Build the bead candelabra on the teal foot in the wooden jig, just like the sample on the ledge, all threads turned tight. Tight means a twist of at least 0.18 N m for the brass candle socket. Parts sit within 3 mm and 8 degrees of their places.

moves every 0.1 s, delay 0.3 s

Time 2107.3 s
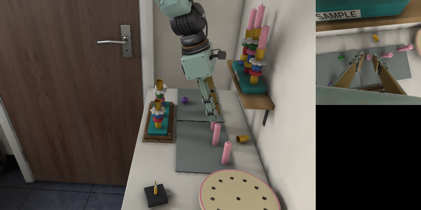C533 R550628436532594489467500406036e453464401

hold
hold
hold
hold
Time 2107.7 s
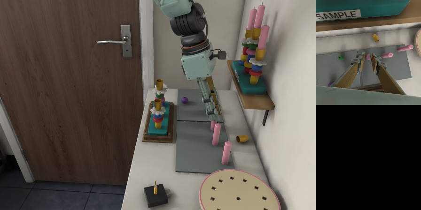C533 R550628436532594489467500406019e453464401

R500500500500500500493
R500500500500500500504
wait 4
R500491500
R500484500
R499490500
R500504501
R501512501
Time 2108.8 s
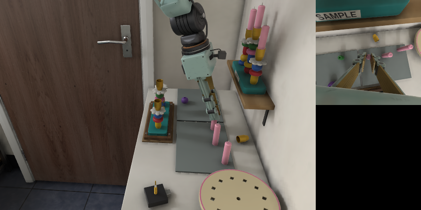C533 R550624436533594489467500406018e452462401

R500510500
R500506500
hold
hold
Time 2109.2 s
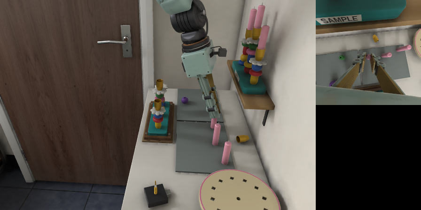C533 R550627436532594488467500406018e453464401

hold
hold
R500500500500500500511
hold
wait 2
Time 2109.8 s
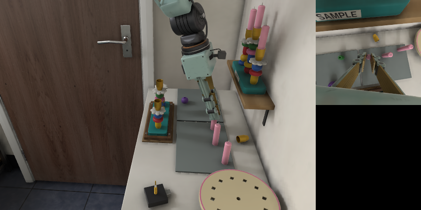C533 R550628436532594489467500406018e453464401

hold
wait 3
R500483500
R500468500500500500506
R499466500
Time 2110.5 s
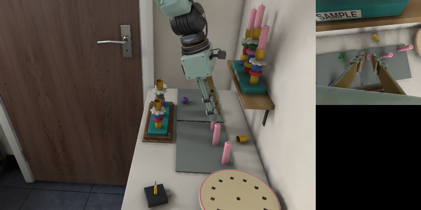C533 R550628436532594489467500406030e453464401

R500480500
R500493499
hold
hold
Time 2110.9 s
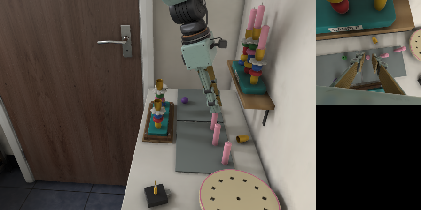C533 R549617436533594489467500406035e449457399

hold
hold
hold
R500515501
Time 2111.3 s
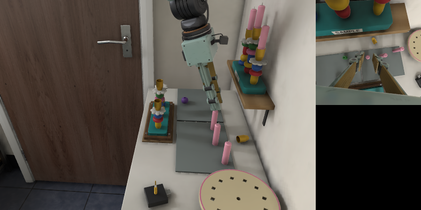C533 R549616436532594489467500406036e449456399

R501530501
R501533501
R500522500
R500510500
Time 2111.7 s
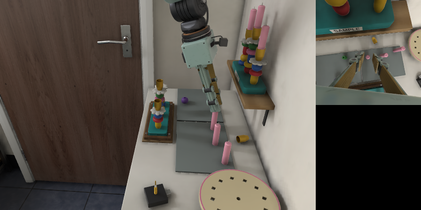C533 R550624436532594488467499406036e451460400

hold
hold
R499499500500500500478
hold
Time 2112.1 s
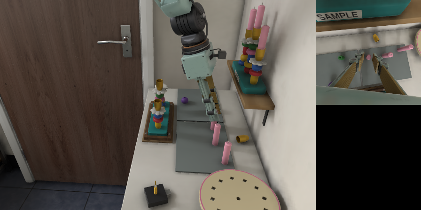C533 R550628436532594488467500406036e453464402

R500500500
hold
hold
hold
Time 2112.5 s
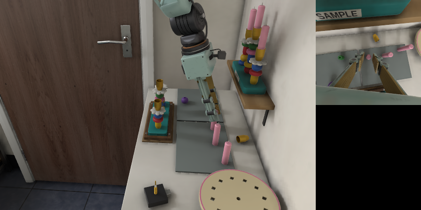C533 R550628436532594488467500406026e453464402

hold
R500500500500500500493
R500500500500500500504
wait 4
R500491500
R500484500
R499490500
R500504500
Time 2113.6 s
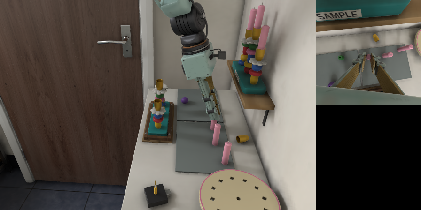C533 R550628436532594488467500406018e452463401

R501512500
R500510500
R500506500
hold
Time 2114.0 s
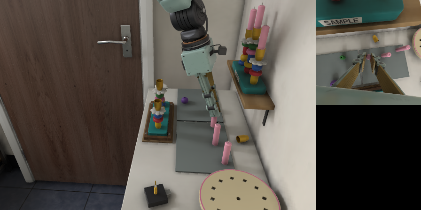C533 R550626436532594488467500406018e452463401

hold
hold
R500501500500500500511
hold
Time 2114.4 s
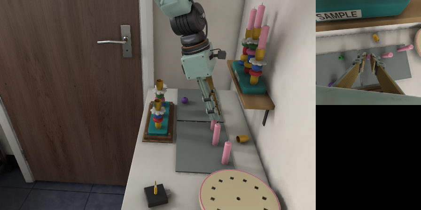C533 R550628436532594488467500406018e453464401

R500500500
hold
hold
hold
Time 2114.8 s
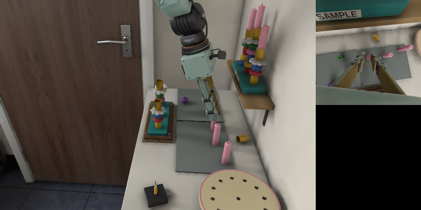C533 R550628436532594488467500406030e453464401

hold
hold
R500483500
R500468500500500500506
